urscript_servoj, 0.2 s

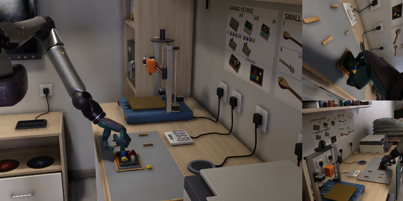R joints -65 89 -40 112 20 -19 33, 461 35 829, 3 -48 -88, 100 4 2, 13, tips 17 26 106, 18 66 106, 7 43 74, -10 40 66, -22 39 60. Torso joints 846. Base. Camera 312 -1215 1441, 21 93 -31, 98 -22 0
servoj([-1.1380, 1.5552, -0.6936, 1.9582, 0.3455, -0.3331, 0.5785])
rq_move(220)
set_thumb([0.017, 0.026, 0.106])
set_index([0.018, 0.066, 0.106])
set_middle([0.007, 0.043, 0.074])
set_ring([-0.010, 0.040, 0.066])
set_little([-0.022, 0.039, 0.060])
set_torso([0.846])
set_base([0.000, 0.000, 0.0000])

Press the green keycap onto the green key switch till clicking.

servoj([-1.0642, 1.4848, -0.6814, 1.9937, 0.2442, -0.4011, 0.5512])
rq_move(205)
set_thumb([0.017, 0.024, 0.106])
set_index([0.016, 0.074, 0.111])
set_ring([-0.010, 0.041, 0.066])
set_little([-0.021, 0.039, 0.059])
set_base([0.000, 0.000, 0.0003])
